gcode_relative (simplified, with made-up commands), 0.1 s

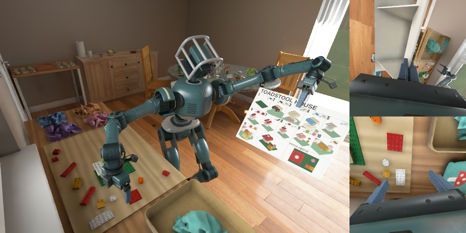R 450 -594 167, 0 -1 -100, 89 45 0, 106. L 541 279 430, 13 -48 -87, 24 -83 50, 3. Base. Camera 1008 -645 828, -76 41 -50, 45 89 3

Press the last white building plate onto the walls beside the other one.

T2 G91 G1 X0.0 Y0.0 Z0.0 A0.0 B0.0 C0.0 S0.0
